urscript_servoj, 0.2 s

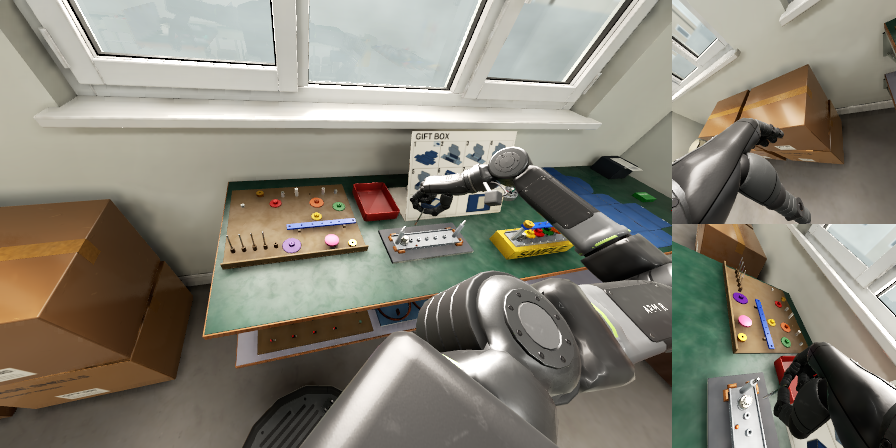R joints 110 129 -96 104 114 -65 -49, 237 -585 147, 8 2 -100, 95 30 9, 0, tips 18 38 106, 19 52 108, 7 45 63, -10 42 56, -22 42 51. L joints 110 66 -84 128 72 -83 63, 450 241 248, 0 0 -100, -100 0 0, 96, tips 15 12 123, 21 -106 124, 4 -106 125, -13 -107 122, -28 -104 102. Torso joints 197. Base. Head -46 41. Camera 119 -61 561, 43 -54 -73, -71 -70 10
servoj([1.9126, 2.2577, -1.6711, 1.8168, 1.9872, -1.1284, -0.8489]) # right
rq_move(255) # right
set_thumb([0.018, 0.038, 0.106]) # right
set_index([0.019, 0.052, 0.108]) # right
set_middle([0.007, 0.045, 0.063]) # right
set_ring([-0.010, 0.042, 0.056]) # right
set_little([-0.022, 0.042, 0.051]) # right
servoj([1.9245, 1.1534, -1.4619, 2.2375, 1.2549, -1.4530, 1.0935]) # left
rq_move(0) # left
set_thumb([0.015, 0.012, 0.123]) # left
set_index([0.021, -0.106, 0.124]) # left
set_middle([0.004, -0.106, 0.125]) # left
set_ring([-0.013, -0.107, 0.122]) # left
set_little([-0.028, -0.104, 0.102]) # left
set_torso([0.197])
set_base([0.000, 0.000, 0.0000])
set_head([-0.7977, 0.7213])

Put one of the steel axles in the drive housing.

servoj([1.9600, 2.2742, -1.7759, 1.7653, 1.9754, -1.1003, -0.9385]) # right
set_thumb([0.020, 0.053, 0.097]) # right
set_index([0.022, 0.039, 0.099]) # right
set_ring([-0.011, 0.042, 0.057]) # right
set_base([0.000, 0.000, -0.0002])
